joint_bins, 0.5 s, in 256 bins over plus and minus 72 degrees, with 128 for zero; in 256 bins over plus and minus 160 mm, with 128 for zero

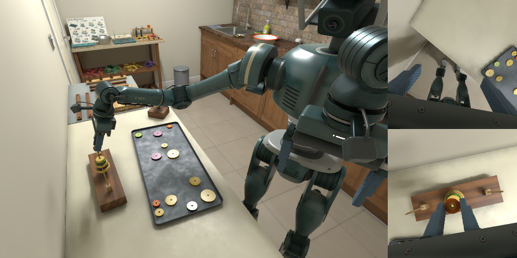R joints 38 52 -4 71 -139 92 11, 523 -587 182, 33 -16 -93, -44 -90 0, 27. L joints 122 21 -100 80 -61 97 -122, 474 82 404, 0 0 -100, 0 -100 0, 110. Torso joints 494. Base. Camera 807 68 690, -65 -49 -57, -60 80 0

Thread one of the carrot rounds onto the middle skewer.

128 127 127 126 127 126 127 58 128 128 128 128 128 128 128 255 128 128 128 128
